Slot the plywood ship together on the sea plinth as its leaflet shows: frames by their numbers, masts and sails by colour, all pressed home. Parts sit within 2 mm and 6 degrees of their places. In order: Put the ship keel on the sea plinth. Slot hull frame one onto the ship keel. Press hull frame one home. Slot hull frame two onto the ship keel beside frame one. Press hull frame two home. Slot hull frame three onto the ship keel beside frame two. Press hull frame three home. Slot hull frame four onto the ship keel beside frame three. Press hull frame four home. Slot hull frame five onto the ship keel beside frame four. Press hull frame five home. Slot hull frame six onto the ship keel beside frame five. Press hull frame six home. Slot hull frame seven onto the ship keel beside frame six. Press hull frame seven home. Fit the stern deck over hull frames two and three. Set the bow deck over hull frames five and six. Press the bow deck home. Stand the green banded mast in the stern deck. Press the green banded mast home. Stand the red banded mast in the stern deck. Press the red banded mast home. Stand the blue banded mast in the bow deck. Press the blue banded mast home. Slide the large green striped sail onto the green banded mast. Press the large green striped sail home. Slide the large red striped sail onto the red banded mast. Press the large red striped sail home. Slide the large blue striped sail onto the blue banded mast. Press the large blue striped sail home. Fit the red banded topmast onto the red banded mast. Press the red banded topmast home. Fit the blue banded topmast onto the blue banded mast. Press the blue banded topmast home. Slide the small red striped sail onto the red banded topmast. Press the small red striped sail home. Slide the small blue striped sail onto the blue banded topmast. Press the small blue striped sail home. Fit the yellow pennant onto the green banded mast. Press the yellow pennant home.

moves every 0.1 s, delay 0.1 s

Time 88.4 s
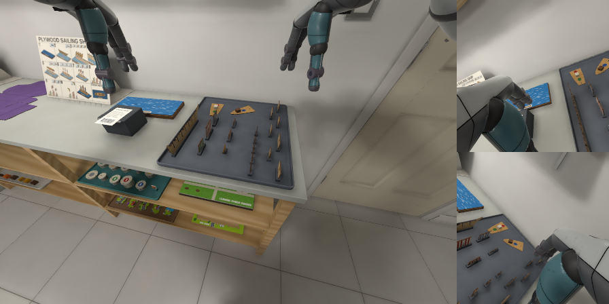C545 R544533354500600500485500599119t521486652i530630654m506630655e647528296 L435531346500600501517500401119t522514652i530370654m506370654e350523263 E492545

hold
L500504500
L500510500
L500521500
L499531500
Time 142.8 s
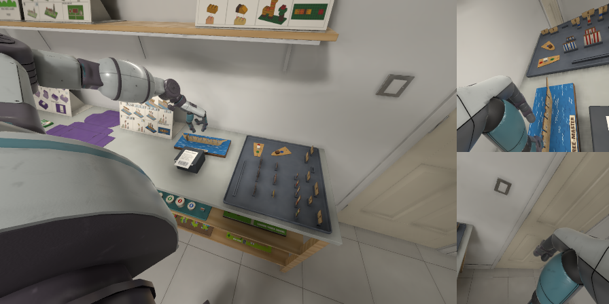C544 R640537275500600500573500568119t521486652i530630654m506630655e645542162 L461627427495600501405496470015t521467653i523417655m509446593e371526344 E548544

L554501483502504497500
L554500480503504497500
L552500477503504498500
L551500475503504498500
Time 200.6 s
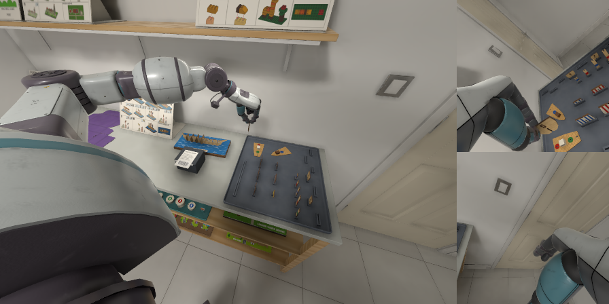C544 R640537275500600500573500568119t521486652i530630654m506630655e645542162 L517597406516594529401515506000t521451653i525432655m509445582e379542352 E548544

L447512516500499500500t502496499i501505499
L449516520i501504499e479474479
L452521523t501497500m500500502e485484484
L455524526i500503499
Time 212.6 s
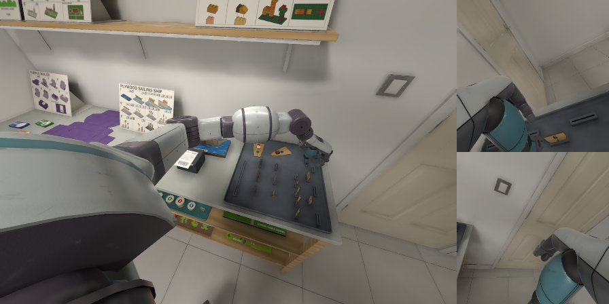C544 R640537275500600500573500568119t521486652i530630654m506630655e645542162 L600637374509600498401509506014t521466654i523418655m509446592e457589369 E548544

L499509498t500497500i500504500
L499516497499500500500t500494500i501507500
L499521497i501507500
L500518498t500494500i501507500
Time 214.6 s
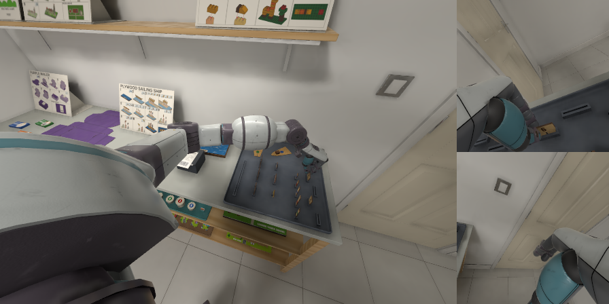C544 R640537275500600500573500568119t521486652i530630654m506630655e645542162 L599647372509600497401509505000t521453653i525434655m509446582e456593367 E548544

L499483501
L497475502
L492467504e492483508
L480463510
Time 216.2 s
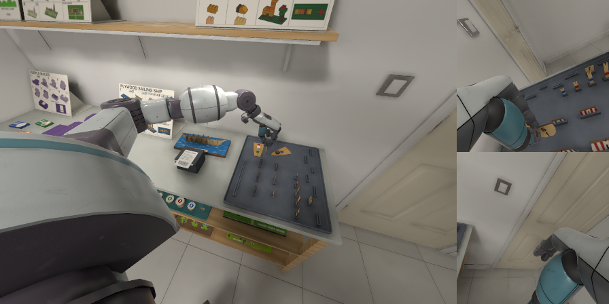C544 R640537275500600500573500568119t521486652i530630654m506630655e645542162 L542624399509600498400509504000t521453653i525434655m509445581e404568365 E548544

L449500525
L449500525
L449500525499499501500
L449500525
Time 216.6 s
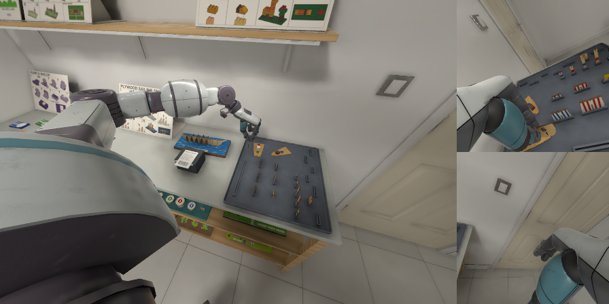C544 R640538276500600500573500568119t521486652i530630654m506630655e645542162 L521624409508600498400508503000t521453653i525434655m509445581e392559360 E548544

L449500525500499500500
L449500524
L449499525500499501500
L449500525500499501500
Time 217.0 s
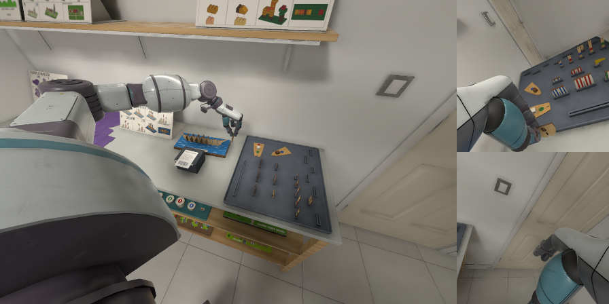C544 R640538276500600500573500568119t521486652i530630654m506630655e645542162 L500624419509600498400509502000t521453653i525434655m509445581e383550355 E548544

L450503524
L455508521
L462511518
L475514512500499501500
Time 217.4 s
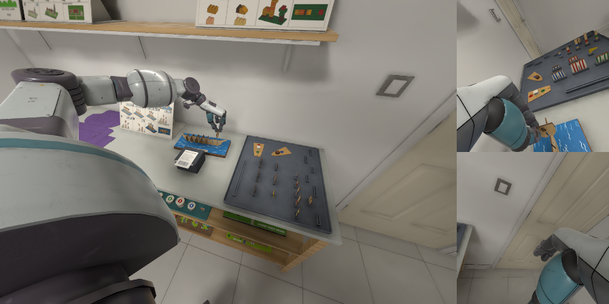C544 R640538276500600500573500568119t521486652i530630654m506630655e645542162 L480626428508600498400508501000t521453653i525434655m509445581e379544352 E548544

L488515507
L497511502
hold
hold
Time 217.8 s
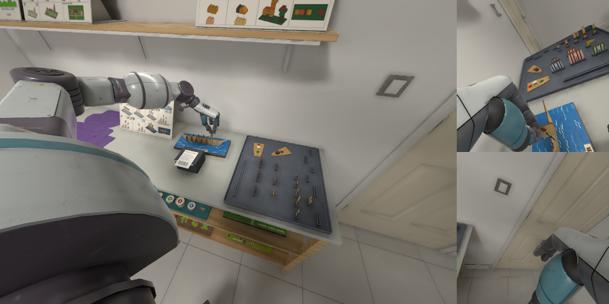C544 R640538275500600500573500568119t521486652i530630654m506630655e645542162 L475631430508600498400508500000t521453653i525434655m509445581e379545352 E548544

hold
hold
L499501501499500499500
L499502501498500498500
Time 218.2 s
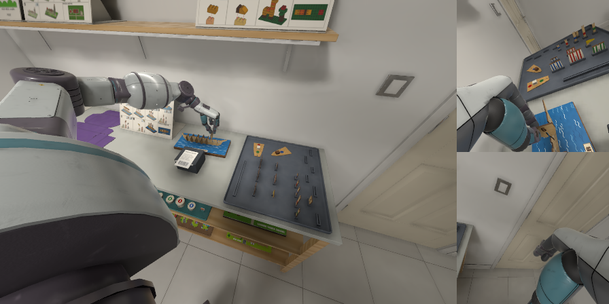C544 R640538276500600500573500568119t521486652i530630654m506630655e645542162 L475630430508600498400508500000t521453653i525434655m509445581e379545352 E548544

L499503501498501497500
L499503501
L499502501499500499500
L500502501
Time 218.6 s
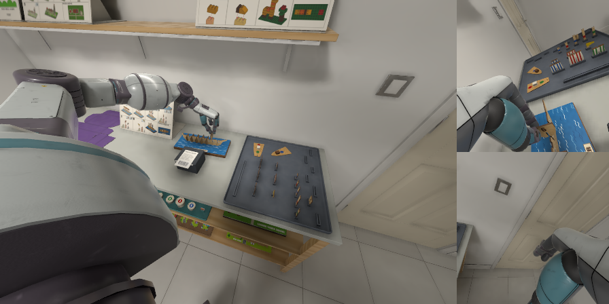C544 R640538276500600500573500568119t521486652i530630654m506630655e645542162 L475631430511599496401511501000t521453653i525434655m509445581e379546352 E548544

L501502501
L501503500
L501503500
L500504500
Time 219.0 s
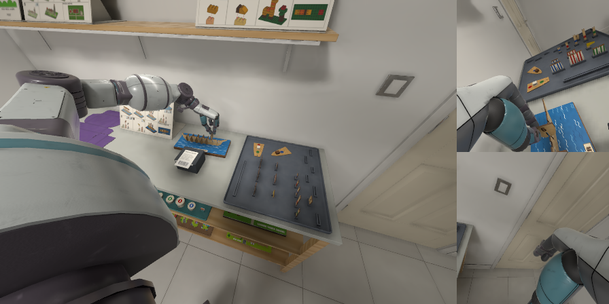C544 R640538276500600500573500568119t521486652i530630654m506630655e645542162 L475632431511599495401511500000t521453653i525434655m509445581e380547353 E548544

hold
hold
hold
L500504500
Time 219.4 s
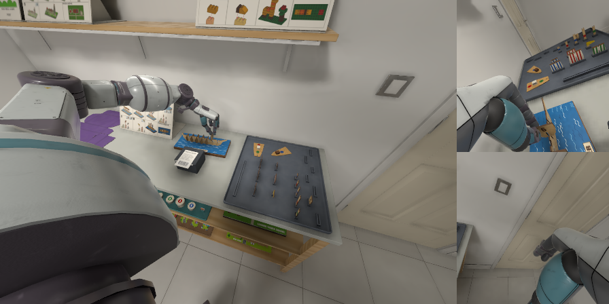C544 R640538276500600500573500568119t521486652i530630654m506630655e645542162 L475633431511599496401511500000t521453653i525434655m509445581e380547353 E548544

L500509500
L500510499
L499507500
L499505500
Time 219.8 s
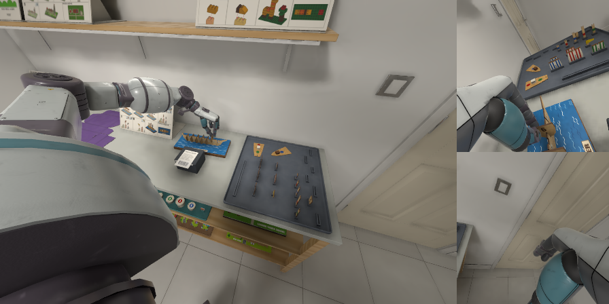C544 R640538276500600500573500568119t521486652i530630654m506630655e645542162 L475636431511599495401511500000t521453653i525434655m509445581e380549353 E548544

L500505500
L500506500
L500508500
L500510500
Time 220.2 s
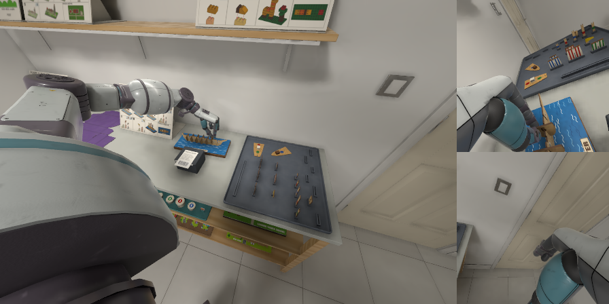C544 R640538276500600500573500568119t521486652i530630654m506630655e645542162 L475639431511599496401511500000t521453653i525434655m509445581e381550353 E548544

L500510500
L500506500t502493498
hold
hold
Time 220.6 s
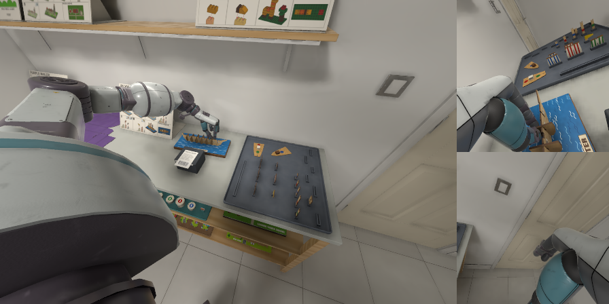C544 R640538276500600500573500568119t521486652i530630654m506630655e645542162 L475642431511599495401511500000t522453653i525434655m509445581e381551354 E548544

Lt501495499i500505499
Lt500498500i500502500
Lt500501500i501500500
Li500499500
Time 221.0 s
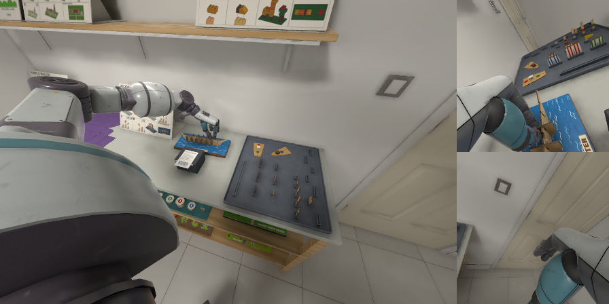C544 R640538276500600500573500568119t521486652i530630654m506630655e645542162 L475642431511599496401511500000t521454654i525434655m509445581e381551354 E548544

Lt500501500i500499500
Lt500501500
Lt500503500i499497500
Lt500506500i499492500m500501504
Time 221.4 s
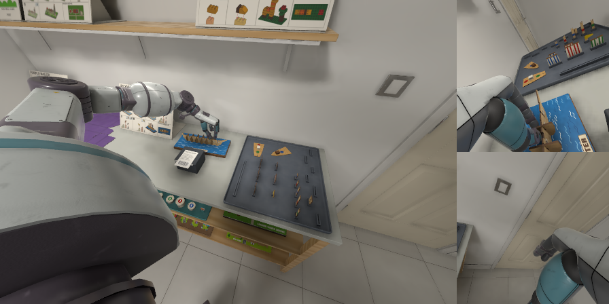C544 R640538276500600500573500568119t521486652i530630654m506630655e645542162 L475642431511599496401511500000t521456654i525432656m509445581e381551354 E548544

Lt500509500i498489500m500500507
Lm500501509
hold
Lt500505500i500499499m500501504
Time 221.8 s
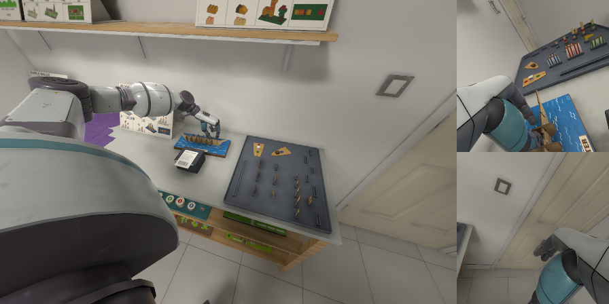C544 R640538276500600500573500568119t521486652i530630654m506630655e645542162 L475642431511599495401511500006t521460653i523421656m509446590e381551354 E548544

Lt500506500m499500503
hold
Lt500507501m500499501
hold
L498498500t500508502
L498491500
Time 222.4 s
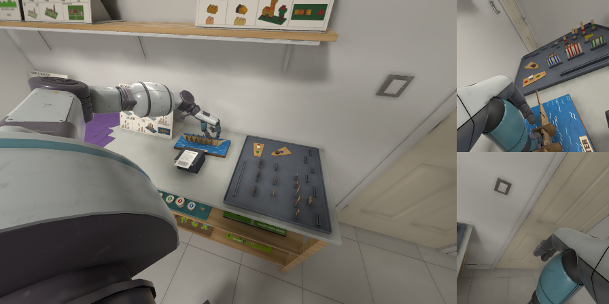C544 R640538276500600500573500568119t521486652i530630654m506630655e645542162 L475641431511599495401511500007t522461652i523422655m509446593e381551354 E548544

L498483500t500508502
L497483498500496502500t499507501
L495487495500491505500t499501500
L493494493500486508500t500495499
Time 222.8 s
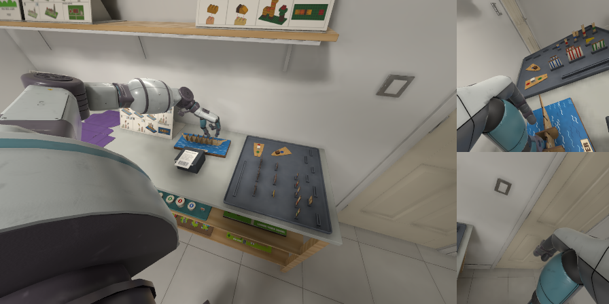C544 R640537276500600500573500568119t521486652i530630654m506630655e645542162 L475636430509599496400509497015t521469654i523422655m509446593e379546352 E548544

L493498491500484509500t500494499
L493500491499484509500
L493500492500485508500
L494501494500487507500t500499500e494491495
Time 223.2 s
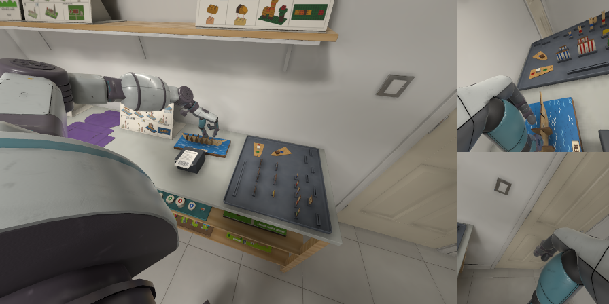C544 R640538276500600500573500568119t521486652i530630654m506630655e645542162 L471635427498600496403497475010t521464653i523422655m509446593e375538349 E548544

L496502495500491505500t500499500
L499504498500495503500
L499510499
L500512499
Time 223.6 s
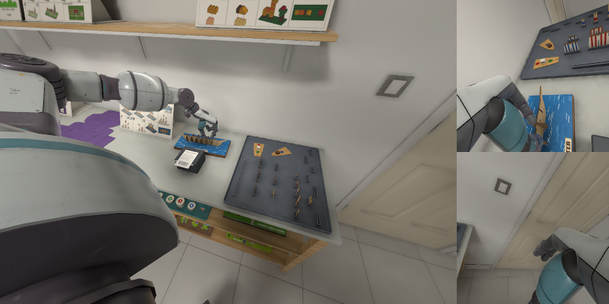C544 R640538276500600500573500568119t521486652i530630654m506630655e645542162 L469637425492600495407490463009t521463653i523422655m509446593e375538349 E548544

L500511500
L499511500
Li500498501
Li499497502
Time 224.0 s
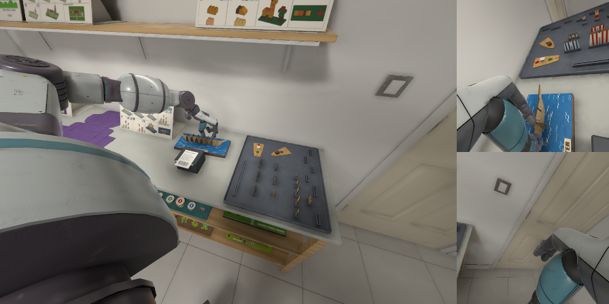C544 R640538276500600500573500568119t521486652i530630654m506630655e645542162 L470638426493600496407492463008t521463653i524424654m509446593e375538349 E548544

Li499496502
L497508499t500503500i499492502
L497501499i499490501
L500492499t500503500i499489501
L510480494500501500500i499491501
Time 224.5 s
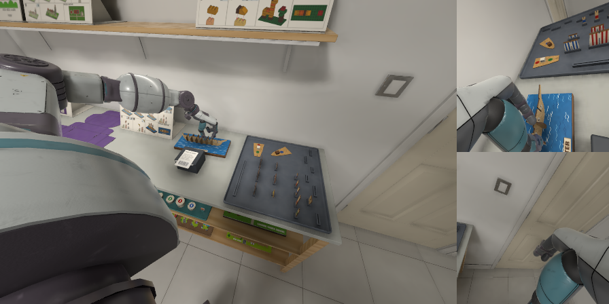C544 R640538276500600500573500568119t521486652i530630654m506630655e645542162 L469637425492600495407491463013t521465653i523419655m509445593e374537349 E548544

L520470487i499497500
L532474476500504499500i500503499
L541485469499506498500i500505499
L546495466499506498500
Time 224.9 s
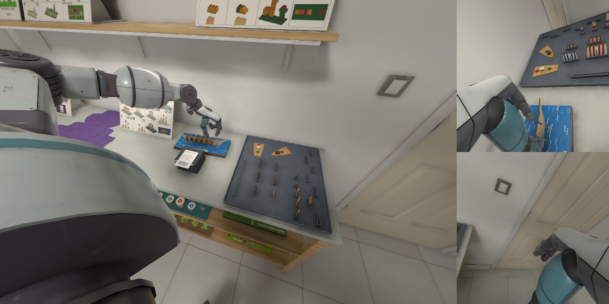C544 R640538276500600500573500568119t521486652i530630654m506630655e645542162 L479628418493600496406492467016t521466653i523415655m509445593e375537349 E548544

L547499467499505498500
L547501466500505497500
L546501466500505497500
L546501465500505498500
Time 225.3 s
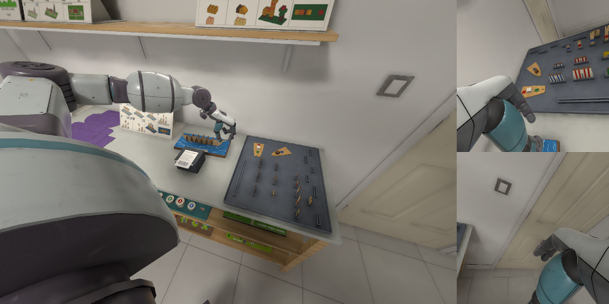C544 R640538276500600500573500568119t521486652i530630654m506630655e645542162 L499627404496600496404495474014t521466653i523418655m509445593e379545352 E548544

L547501465500505498500
L547500466500505497500
L547501466500505497500
L547501466499505498500e527531513
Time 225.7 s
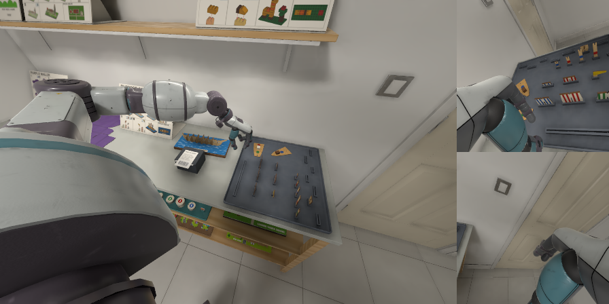C544 R640538276500600500573500568119t521486652i530630654m506630655e645542162 L518627391499600497402498481014t521466653i523418655m509445593e387558357 E548544

L547501465500505498500
L546500466500504498500
L546501465500504498500
L547501466500505497500
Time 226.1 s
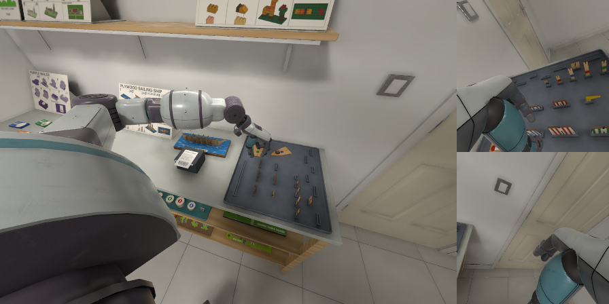C544 R640537275500600500573500568119t521486652i530630654m506630655e645542162 L538627377501600496401500487014t521466653i523418655m509445593e401571362 E548544

L546501466500505497500
L546501466501505498500
L547501465501505498500e544526506
L547501465501505497500
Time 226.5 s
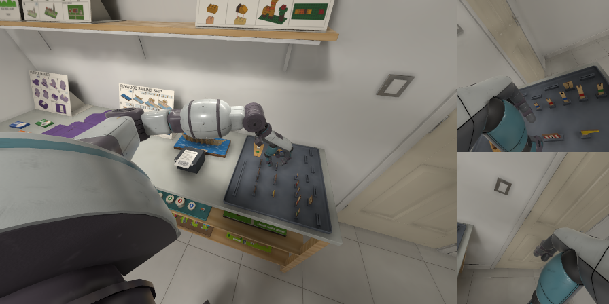C544 R640537275500600500573500568119t521486652i530630654m506630655e645542162 L557628363503600497400503494014t521466653i523418655m509445593e418583365 E548544

L546500466501505497500
L545503465500505498500
L545505467500505497500
L541511470501505497500
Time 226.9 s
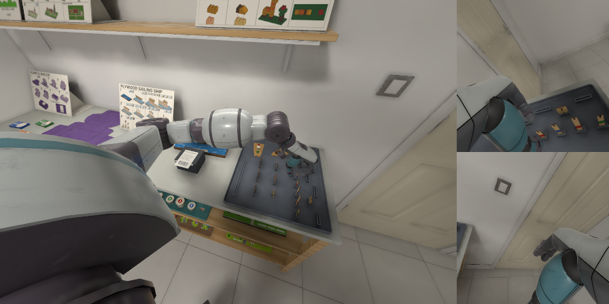C544 R640537276500600500573500568119t521486652i530630654m506630655e645542162 L577629349506600497400506501014t521466653i523418655m509445593e438594366 E548544

L534516475501504498500
L521518484
L509517492
L502511498
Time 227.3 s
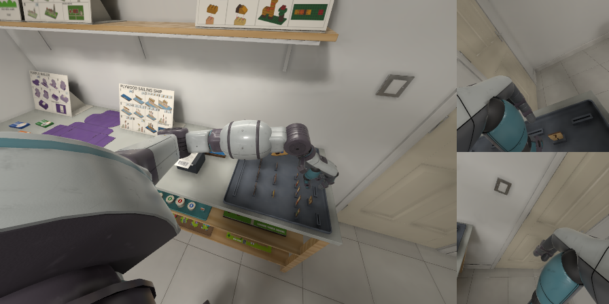C544 R640538276500600500573500568119t521486652i530630654m506630655e645542162 L589635341508600497400508506014t521466653i523418655m509445593e448600363 E548544

L500504500500500499500
hold
L500500500
hold
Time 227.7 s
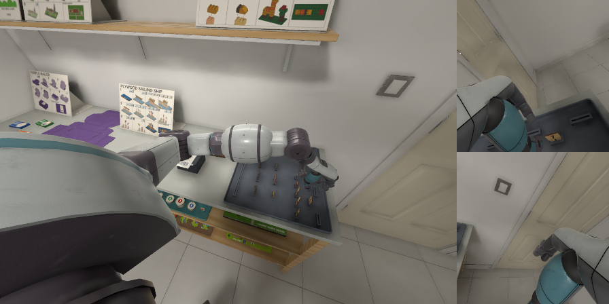C544 R640537276500600500573500568119t521486652i530630654m506630655e645542162 L589637340509600497401509506014t521466653i523418655m509445593e448601363 E548544

hold
L500508499t500498500i500503500e499500500
L500516497t500496500i500504500
L500519497i500504500
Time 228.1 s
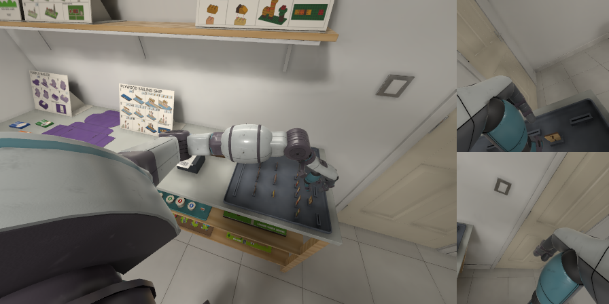C544 R640538276500600500573500568119t521486652i530630654m506630655e645542162 L589639340509600497401509506013t521465653i523419655m509445593e447601362 E548544

L500517497t500496500i501505500
L500515498t500496500i501505500
L500514499t500496500i501505500
L500509500t500496500i500504500
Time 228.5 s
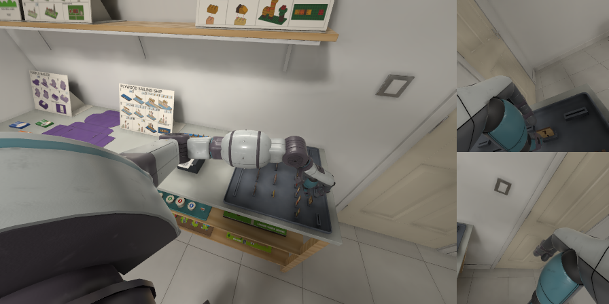C544 R640538276500600500573500568119t521486652i530630654m506630655e645542162 L589646339508600497401509506005t522460653i524425655m509445593e447604361 E548544

Lt500496500i500504500
Lt500496500i501505500
Lt500496500i501505500
Lt500496500i501505500
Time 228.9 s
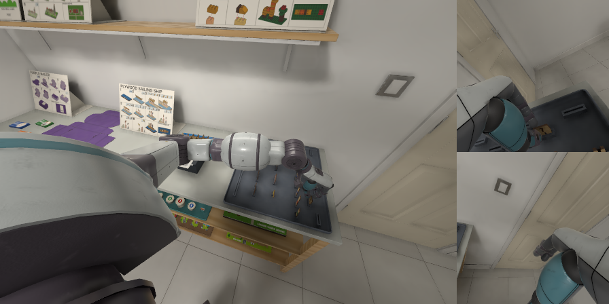C544 R640538276500600500573500568119t521486652i530630654m506630655e645542162 L589648339509600497401509506000t522455653i525431655m509445593e447605361 E548544

Lt500496500i500504500
Lt499500500i500501500
Lt500497499i500505498m500500498
Lt501495498i501506497m500501496
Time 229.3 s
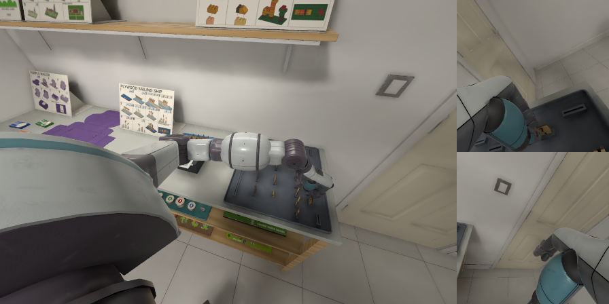C544 R640538276500600500573500568119t521486652i530630654m506630655e645542162 L589648339509600497401509506000t521454653i525433656m509445593e447605361 E548544

Lt501493498i501506498
Lm500500496
L500496500m500500496
L500491500m500500496
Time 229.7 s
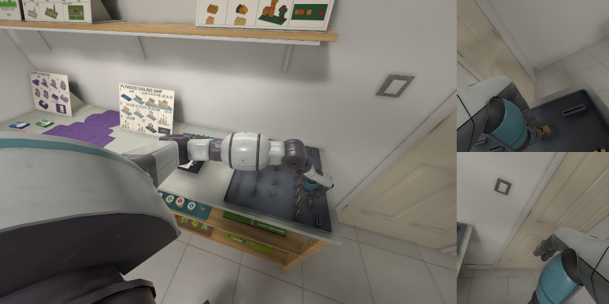C544 R640538276500600500573500568119t521486652i530630654m506630655e645542162 L589648339509600497401509506000t521453653i525434655m509446588e447604361 E548544

L500486500i501506498m500500496
L500483501
L497474503m500499497
L492467507
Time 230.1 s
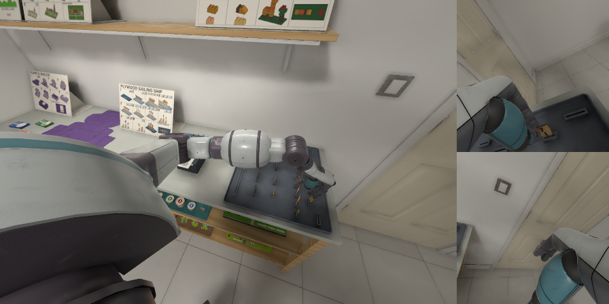C544 R640538276500600500573500568119t521486652i530630654m506630655e645542162 L589642339509600497401509506000t521453653i525434655m509446583e447602362 E548544

L483463515
L473465524
L464475531500499500500e462472509
L459485536e455472506
